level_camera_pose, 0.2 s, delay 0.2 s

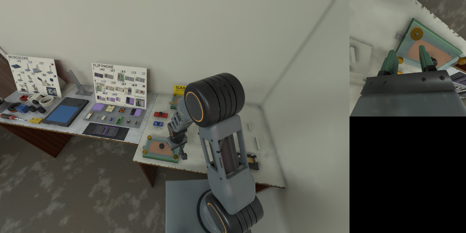R 12 692 350, 0 100 -1, -87 0 -49, 50. Base. Camera 1583, 0 77 64, 100 0 0
R503673338500600499413500451050 B500500500

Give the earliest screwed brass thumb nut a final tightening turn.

R504673343501600500465500406050
